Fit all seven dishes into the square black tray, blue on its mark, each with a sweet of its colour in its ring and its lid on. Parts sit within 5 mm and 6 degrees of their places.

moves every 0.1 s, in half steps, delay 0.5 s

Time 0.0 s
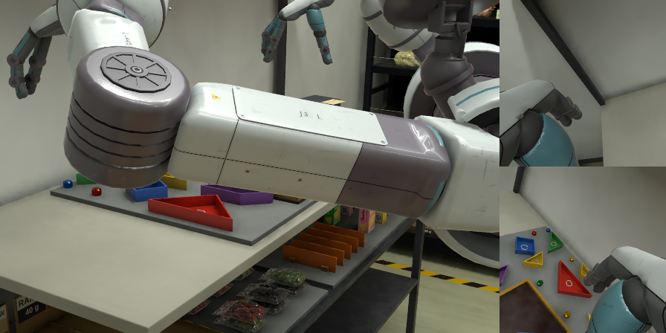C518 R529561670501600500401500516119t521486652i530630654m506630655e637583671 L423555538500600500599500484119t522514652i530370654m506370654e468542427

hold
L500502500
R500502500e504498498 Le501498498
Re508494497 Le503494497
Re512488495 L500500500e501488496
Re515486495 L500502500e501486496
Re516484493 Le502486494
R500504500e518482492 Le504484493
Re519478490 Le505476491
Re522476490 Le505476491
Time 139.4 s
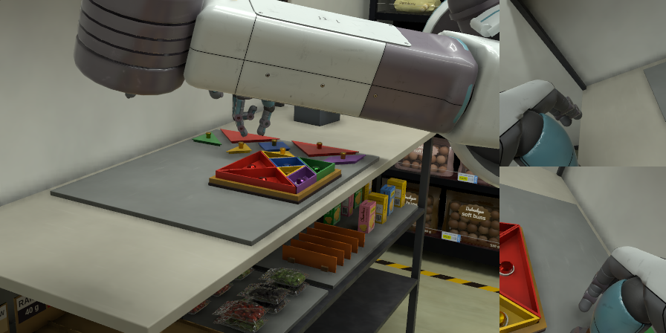C518 R502616708501600500402501480012t521535653i523581655m509554593e628554675 L468555543500600500599500484119t522514652i530370654m506370654e472518426

hold
hold
hold
hold
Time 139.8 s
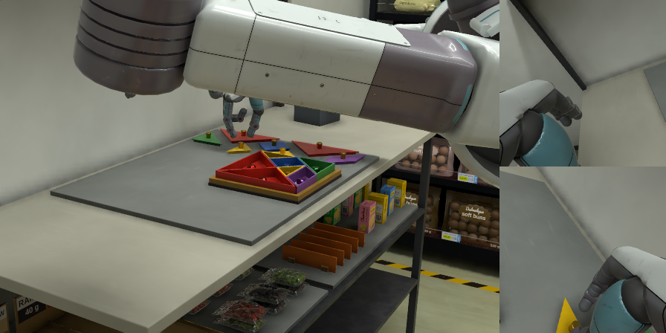C518 R496621720501600500400501493012t521535653i523581655m509554593e621547677 L468555543500600500599500484119t522514652i530370654m506370654e472518426

R498500499
hold
R498500499
hold
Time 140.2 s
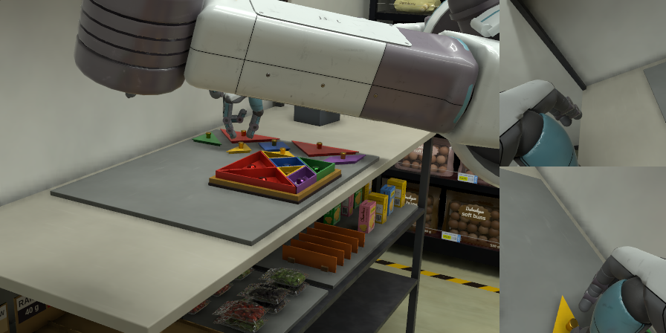C518 R496621721501600501400501493012t521535653i523581655m509554593e622548676 L468555543500600500599500484119t522514652i530370654m506370654e472518426

hold
R501508498
R501516498
R500524500
R500524500
R500524500
R500520500
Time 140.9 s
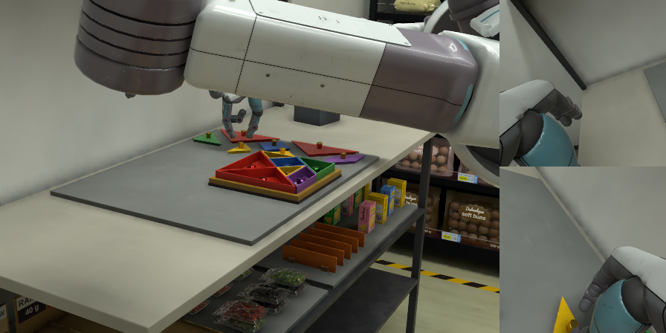C518 R496621721501600501400501493012t521535653i523581655m509554593e621548676 L468555543500600500599500484119t522514652i530370654m506370654e472518426

hold
hold
R500500500
hold
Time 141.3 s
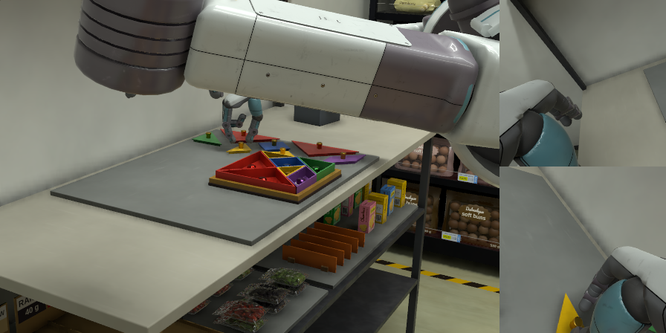C518 R496626720501600501400501493012t521535653i523581655m509554593e620547677 L468555543500600500599500484119t522514652i530370654m506370654e472518426

hold
Rt500504500i500497500
Rt500505500i500495500
Rt500505500
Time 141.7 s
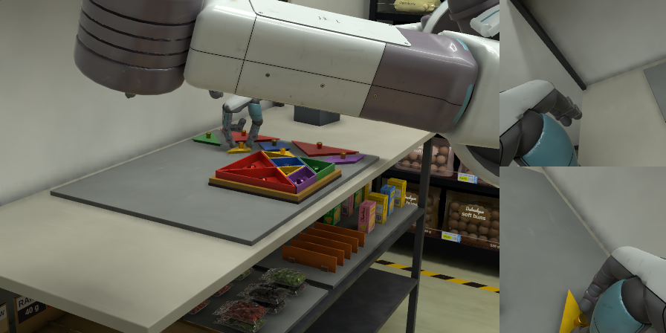C518 R496628720501600501400501493012t521535653i523581655m509554593e620547677 L468555543500600500599500484119t522514652i530370654m506370654e472518426

Rt500505500i500495500
Rt501500500i500499500
Rt501503499i501496499m500500499
Rt501505498i501494498m500499496
Ri501494498
R500486500t500505499i501495499m500500496
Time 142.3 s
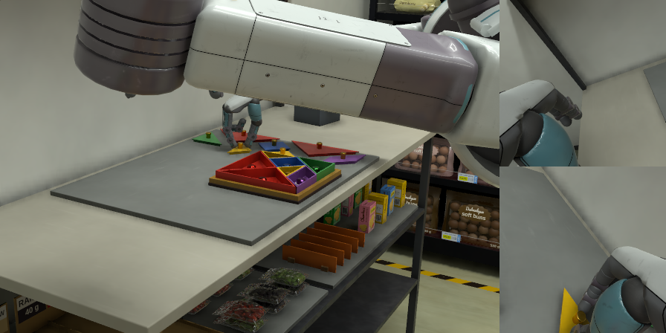C518 R496628720501600501400501493006t521539653i523578655m509554593e620547677 L468555543500600500599500484119t522514652i530370654m506370654e472518426

R501464498t500502500i500499500m500500496
R504448493500510500500t500501500i500499500m500500496
R508450488499524502500t500502500i500498500m500500496
R513458482500536503500t499498501i499502501m500500507e549538489
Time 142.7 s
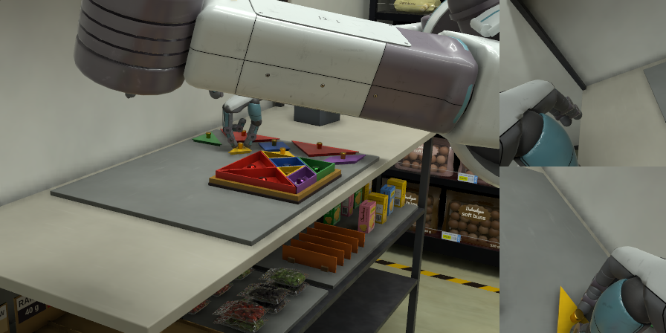C518 R496628720501600501400501493001t522542652i524574654m509554590e620547677 L468555543500600500599500484119t522514652i530370654m506370654e472518426

R515464476502540501500t499501501i499500501e554534486
R511476481502530501500i500499501
Rt500504501i500497501
Rt500504500i500496500
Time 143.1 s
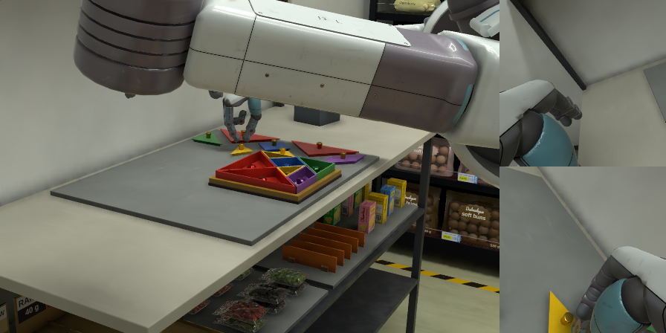C518 R497621719501600501400501497000t522545652i525570654m509554585e625551676 L468555543500600500599500484119t522514652i530370654m506370654e472518426

Rt500505500i501495500
Rt500502499i500496499
Rt500506498i501493498m500500497
R500500500t501508497i502492497m500499496
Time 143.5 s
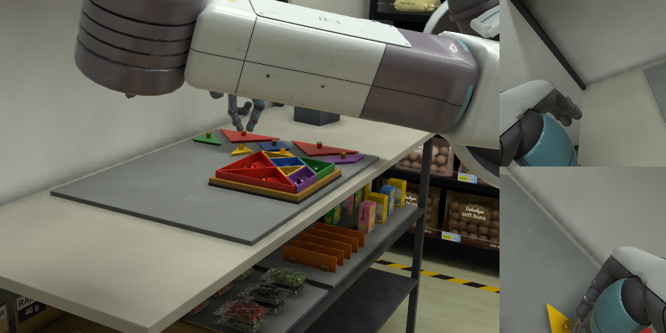C518 R499614716499600502402499520000t521546653i524570655m509554593e632556674 L468555543500600500599500484119t522514652i530370654m506370654e472518426

R494512500t500502499i500498499m500500498
R490524502498498499500t500492500i499509500m500500501
R489532504t500486500i497518501m500501503
R492530503500498497500t500487501i498514500
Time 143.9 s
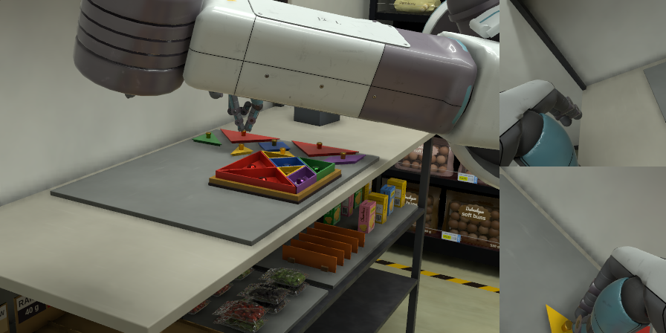C518 R499615716499600502402499520000t521549653i525566655m509554593e632556674 L468555543500600500599500484119t522514652i530370654m506370654e472518426

R496520502
R498508499
hold
hold
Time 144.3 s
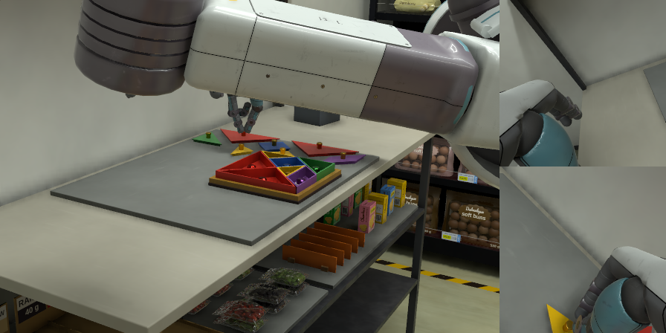C518 R498618716500600501402500519000t521546653i524570655m509554591e630554674 L468555543500600500599500484119t522514652i530370654m506370654e472518426

hold
R499508502500498500500
R499516502
R500522500
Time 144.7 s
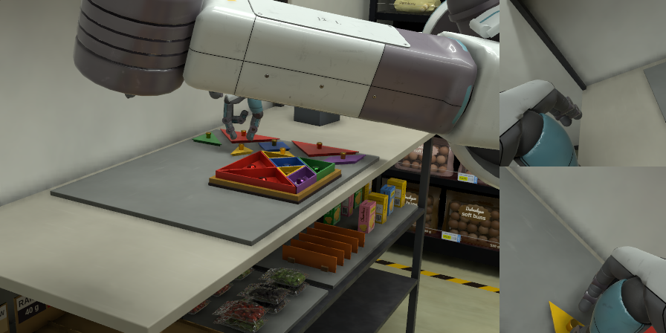C518 R497621716501600501402501519012t521535654i523581655m509555592e628553675 L468555543500600500599500484119t522514652i530370654m506370654e472518426

R500524500
R500524500
R500520500
R502512501
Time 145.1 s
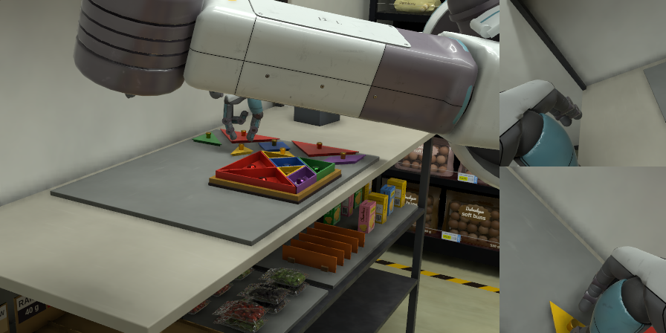C518 R497622716501600501402501518012t521535654i523581655m509555592e628553675 L468555543500600500599500484119t522514652i530370654m506370654e472518426

hold
R500500500
hold
hold
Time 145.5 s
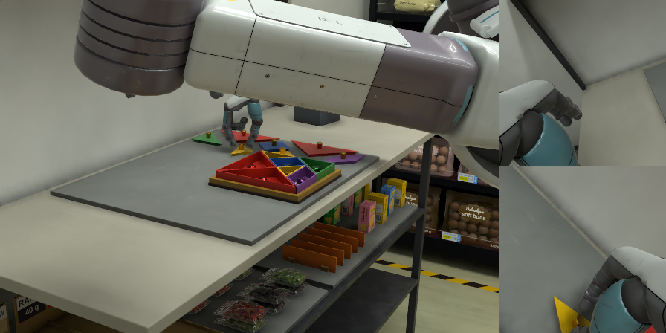C518 R497627716501600501402501518012t521535654i523581655m509555592e627552675 L468555543500600500599500484119t522514652i530370654m506370654e472518426

Rt500505500i500497500
Rt500507500i500495500
hold
Rt500506500i501495500
Rt500505500i501495500
Rt500501500i500499500
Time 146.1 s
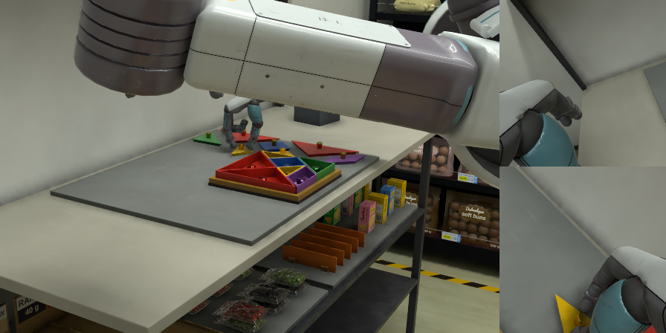C518 R497627716501600501402501518012t521535654i523581655m509555592e627553675 L468555543500600500599500484119t522514652i530370654m506370654e472518426

Rt500504498i500496498m500500499
Rt501508497i501493497m500499496
R500488500
R501464498m500500496
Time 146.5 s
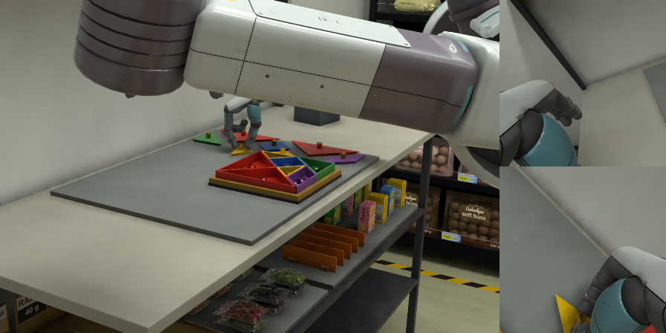C518 R497627716501600501402501518002t521542654i524576655m509555592e627553675 L468555543500600500599500484119t522514652i530370654m506370654e472518426

R504450495499508502500m500500496
R506454490499522502500m500500496
R509462487500536503500m500500496
R510468485502540501500
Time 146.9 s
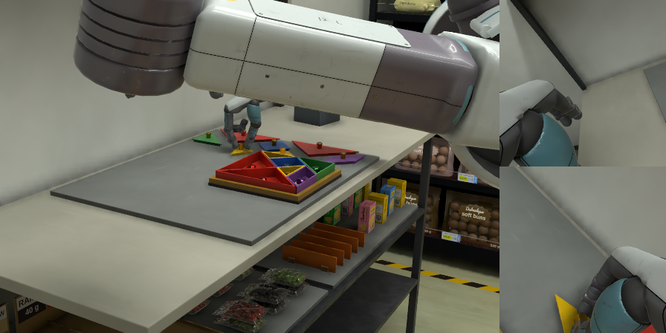C518 R497627716501600501402501518001t521543653i524575654m509554590e627553675 L468555543500600500599500484119t522514652i530370654m506370654e472518426

R513472482502542501500m500500496e525512492
R514478478502542501500e525510492
R515482473503542503500m500501497e522512493
R518488470503540503500e516516493
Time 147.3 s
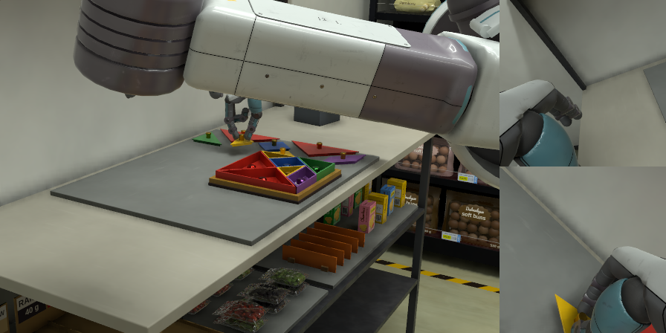C518 R498619715500600500404500527001t521544653i524575654m509554585e632556674 L468555543500600500599500484119t522514652i530370654m506370654e472518426

R518492470502540501500e512512495
R519496469502540501500e507502498
R519498469502542501500e503500500
R519500469502542501500e496498502
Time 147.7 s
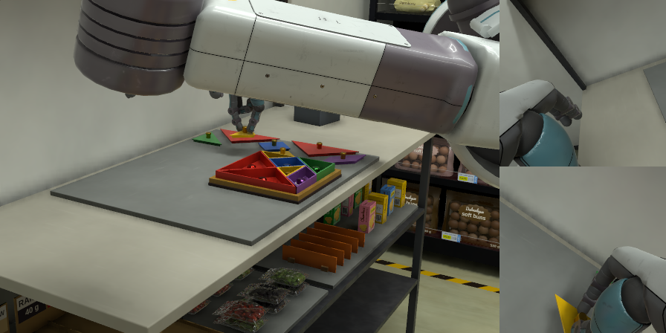C518 R500614711499600502416498554001t521544653i524575654m509554581e636559672 L468555543500600500599500484119t522514652i530370654m506370654e472518426

R518500470502542501500e492494503
R519502469503540500500
R519502469503540500500
R519502469501540498500
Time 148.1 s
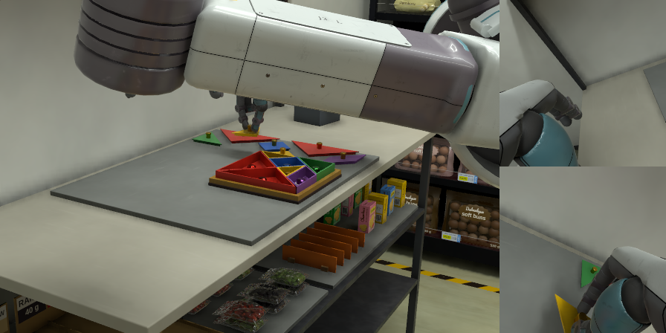C518 R504612705497600504434495575001t521544653i524575654m509555580e638561671 L468555543500600500599500484119t522514652i530370654m506370654e472518426

R517502467501540498500
R517502467501542498500
R517506467503542497500
R518506470503542497500
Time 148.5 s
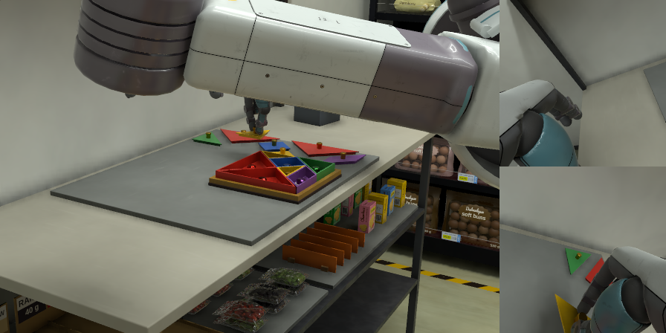C518 R508612699497600507458493591001t521544653i524575654m509555580e637560672 L468555543500600500599500484119t522514652i530370654m506370654e472518426

R518508470503540497500
R518510470500540497500
R518510470501540496500
R518512470501542496500
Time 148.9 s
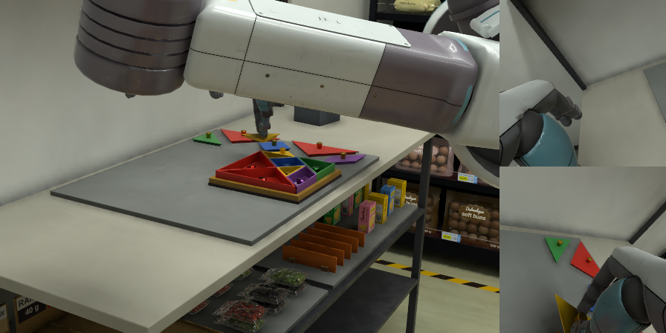C518 R511612693498600509486491599001t521544653i524575654m509555580e631555674 L468555543500600500599500484119t522514652i530370654m506370654e472518426

R518512470501542496500
R518514470501542496500
R512510476501532496500
R506506487500518497500
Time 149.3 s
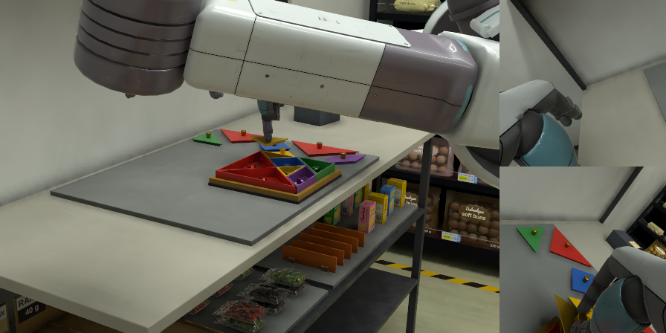C518 R515613687501599511514489598001t521544653i524575654m509555580e622548676 L468555543500600500599500484119t522514652i530370654m506370654e472518426

hold
hold
hold
hold
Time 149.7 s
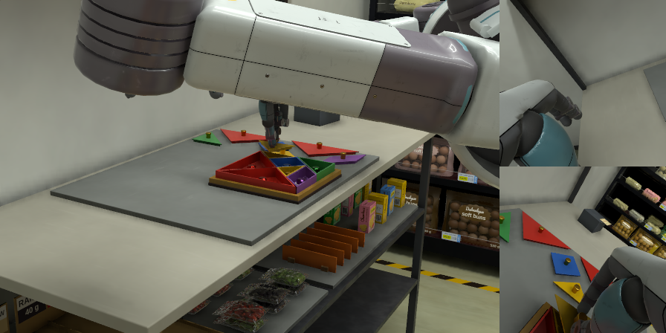C518 R519616681505599512541487590001t521544653i524575654m509555580e611539678 L468555543500600500599500484119t522514652i530370654m506370654e472518426

hold
R497506500498498499500
R497512500497498497500
R497514500
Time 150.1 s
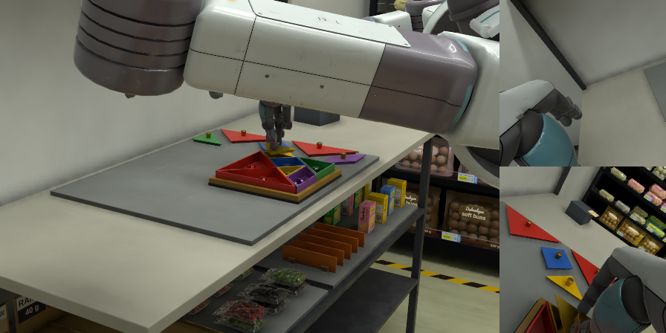C518 R519616680506599512545486588001t521544653i524575654m509555580e610538678 L468555543500600500599500484119t522514652i530370654m506370654e472518426

R497510500
R497506497
R498504496499500502500
R500504497495500503500
R502504501492500506500
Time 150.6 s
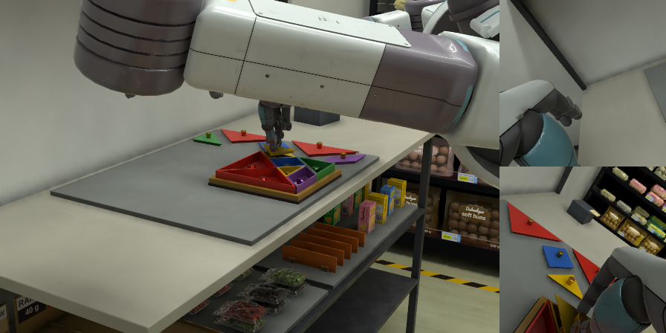C518 R519618680508599511544487589001t521544653i524575654m509555580e609537678 L468555543500600500599500484119t522514652i530370654m506370654e472518426

R503506505489500507500
R503506508489500507500
R503504505490500505500
hold
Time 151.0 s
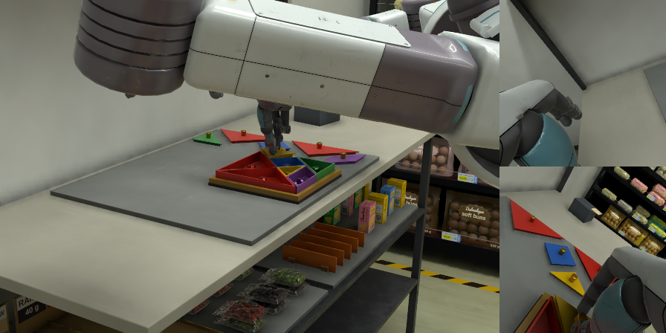C518 R518619680508599510544487589001t521544653i524575654m509555580e608537678 L468555543500600500599500484119t522514652i530370654m506370654e472518426

R500502500
hold
hold
Rt501503499i501497499
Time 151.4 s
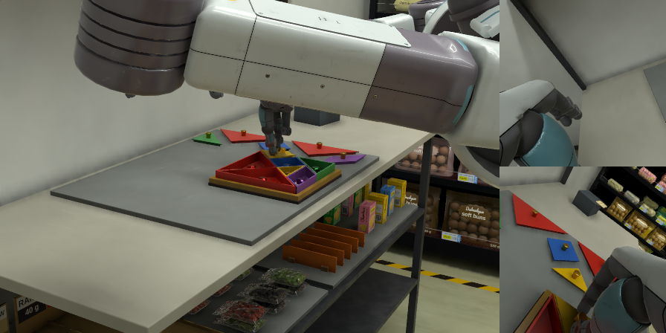C518 R518620680503600503544496590001t521544653i524575654m509555580e614541677 L468555543500600500599500484119t522514652i530370654m506370654e472518426

Rt500499500i500499500
Ri500501500
Rt500499500
Rt500499500i500501500
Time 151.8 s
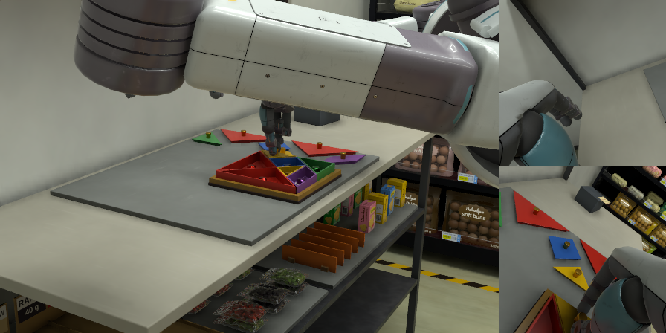C518 R519620680502600502544498590001t522544653i524575654m509555580e615542677 L468555543500600500599500484119t522514652i530370654m506370654e472518426

Rt500498500i500501500
Rt500494500i499505500m500500501
Rt500491500i499505500m500499506
Rt500491500m500499505
Rt500493500i500501500m500497506
R502490501i500499500m500498505
R503472505t500497501m500499504
R513454519t500501501m500500503
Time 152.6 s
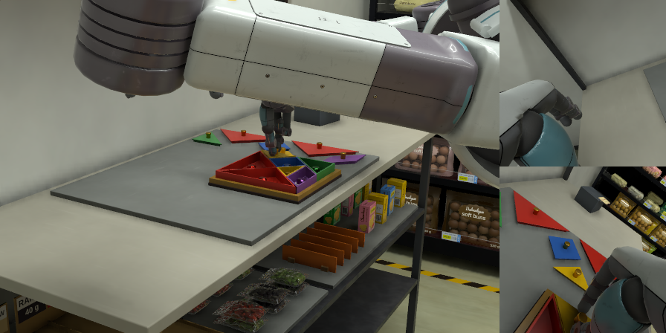C518 R519620680502600502544498590008t521539653i523580655m509555580e615542677 L468555543500600500599500484119t522514652i530370654m506370654e472518426

R530448539t500503500m500501502
R549458560m500501502e569560487
R560478578t500502500e578564482
R566496586500502500500m500501502e579564478
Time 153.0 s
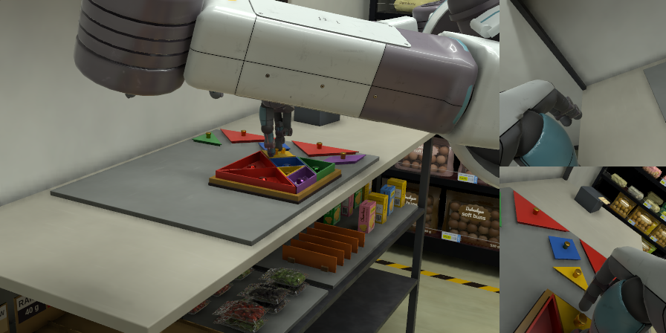C518 R519619681502600502544498590015t521532653i523582655m509552588e616542677 L468555543500600500599500484119t522514652i530370654m506370654e472518426

R567502588t500501500e576560476
R565508587m499501502
R566518586500500500500
R563532580
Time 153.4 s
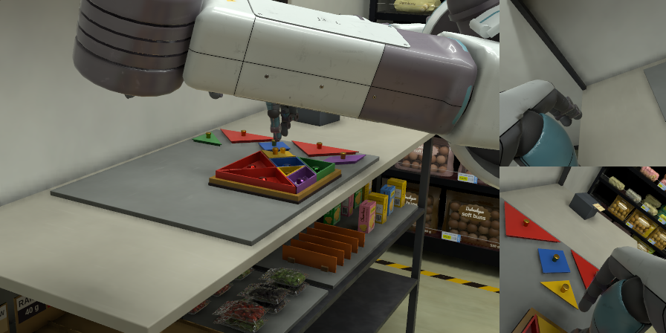C518 R525610689502600501544498590013t521534653i523581655m509553591e628553675 L468555543500600500599500484119t522514652i530370654m506370654e472518426

R558542573500500503500e550534475
R546544560e537520481
R536542547
R522530529
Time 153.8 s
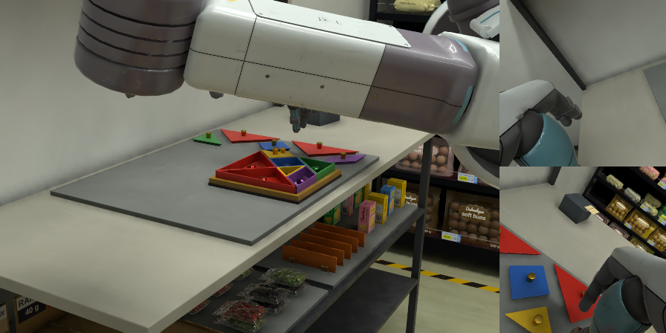C518 R539610706502600500545499589012t521535653i523581655m508554593e641564670 L468555543500600500599500484119t522514652i530370654m506370654e472518426

hold
R500502503
hold
hold
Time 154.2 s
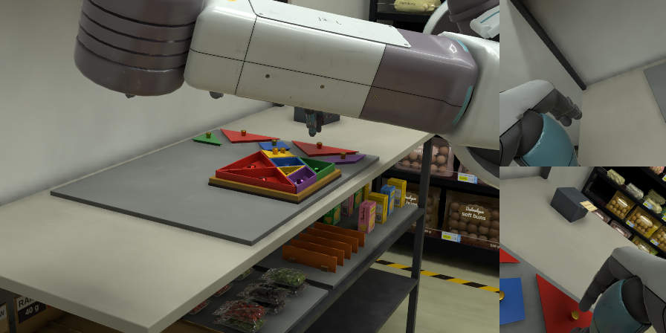C518 R549617718501600499545500589012t521535653i523581655m508554593e648569666 L468555543500600500599500484119t522514652i530370654m506370654e472518426

hold
hold
R502500501
hold
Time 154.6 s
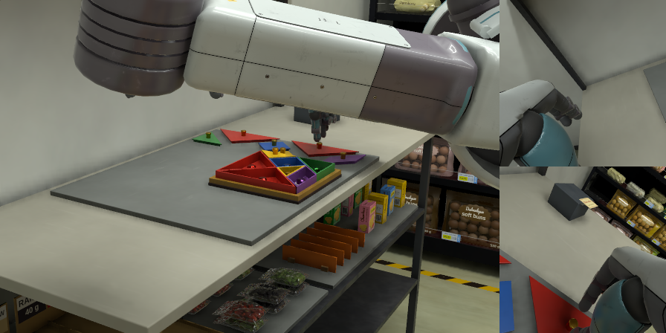C518 R552621722501600500545500589012t521535653i523581655m508554593e650570665 L468555543500600500599500484119t522514652i530370654m506370654e472518426

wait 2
R499508502
R499514502498500499500
R500522500
R500524500
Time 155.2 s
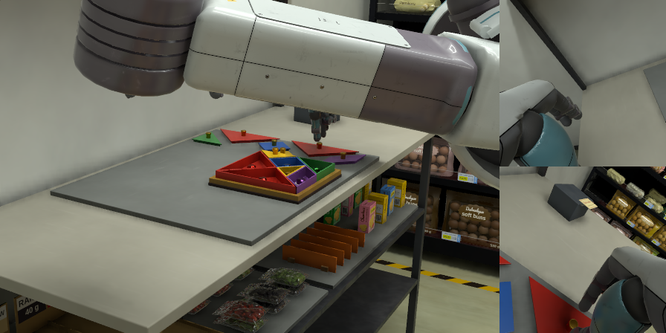C518 R552621722501600500545500589012t521535653i523581655m508554593e650570665 L468555543500600500599500484119t522514652i530370654m506370654e472518426

R500524500
R500518500
R498512499
hold
R500500500
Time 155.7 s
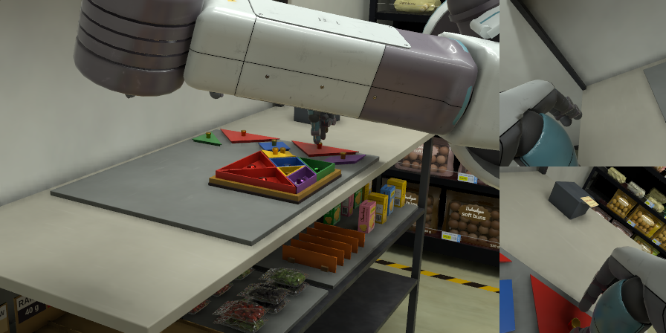C518 R552624722502600499545500589012t521535653i523581655m508554593e650570665 L468555543500600500599500484119t522514652i530370654m506370654e472518426

hold
hold
Rt500503500i500497500
Rt500505500i500496500
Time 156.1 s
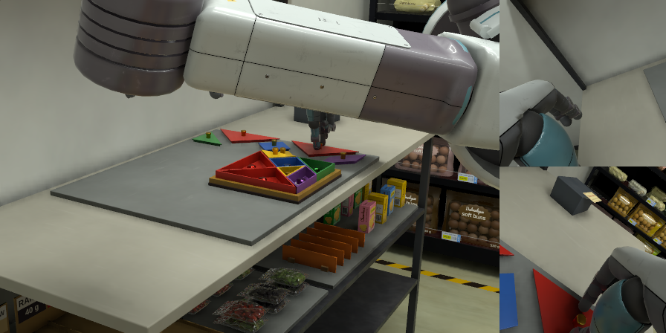C518 R552627722501600499545500589012t521535653i523581655m508554593e649570665 L468555543500600500599500484119t522514652i530370654m506370654e472518426

Ri501495500
Rt500504500i501495500
Rt500504500i501495500
Rt500504500i500495500
Rt500501500i500499500
Rt500504499i500497499m500500498
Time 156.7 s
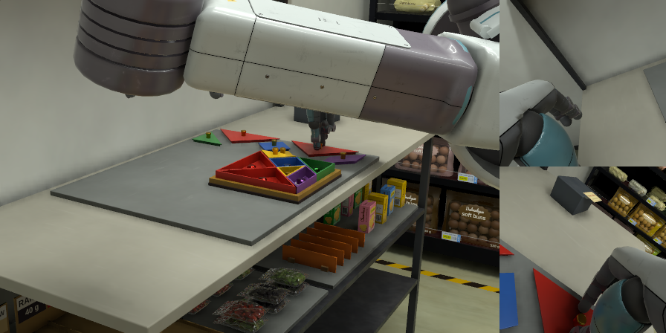C518 R552627722501600499545500589007t522538653i523578655m508554593e650571665 L468555543500600500599500484119t522514652i530370654m506370654e472518426

Rt500507498i501493498m501499496
hold
R500488500t500508498i501492498m500500496
R498466499m500500496
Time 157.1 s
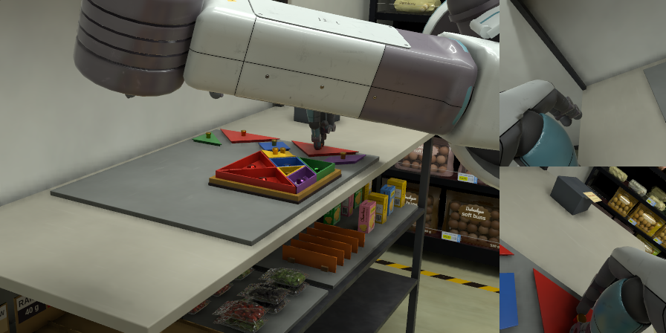C518 R552627722501600499545500589003t522541654i524574655m508554593e650570665 L468555543500600500599500484119t522514652i530370654m506370654e472518426

R495446493500494500500t501508498m500500496e502492501
R490434487503480500500m500500496e511494496
R484434479503468500500e515494495
R475440468503462500500m500500496
R468456457501460498500
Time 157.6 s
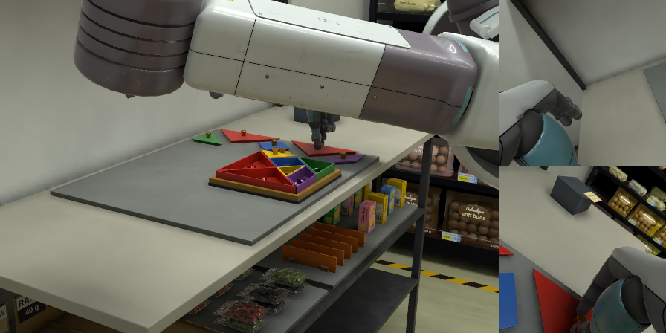C518 R552626722501600499545500589001t521542653i524573655m509554588e650571665 L468555543500600500599500484119t522514652i530370654m506370654e472518426

R461468451501460498500m500500497
R456482447502460501500m500501498
R453492444502460501500
R454498443502462501500m500502498
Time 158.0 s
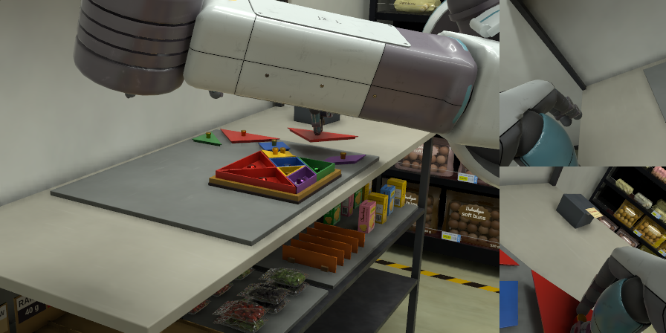C518 R549613719501600501531499595001t521542653i524573655m509554584e652569664 L468555543500600500599500484119t522514652i530370654m506370654e472518426

R454498443502462501500e502494501
R454500443500460503500e503494500
R454500443500460503500e499492502
R454500443502460501500
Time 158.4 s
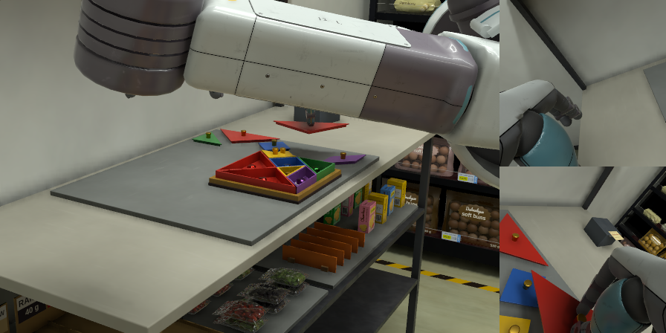C518 R542608711502600503507497600001t521542653i524573655m509554580e653570664 L468555543500600500599500484119t522514652i530370654m506370654e472518426

R453500441502460501500
R453498441500460503500
R454498443500460503500
R455500445500460503500
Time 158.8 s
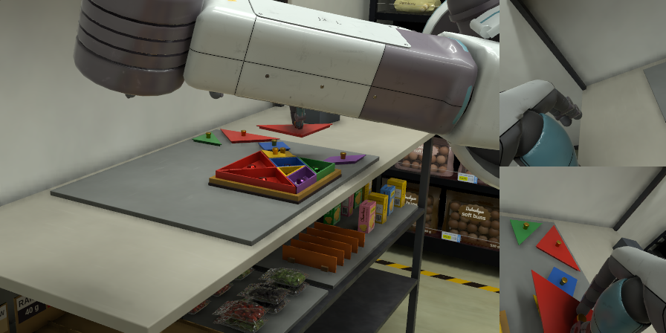C518 R532607700501600504479496598002t521542653i524573655m509556578e653569664 L468555543500600500599500484119t522514652i530370654m506370654e472518426

R453500444500460503500
R454500443500460503500e482484508
R454500443499462502500
R455508445499462502500
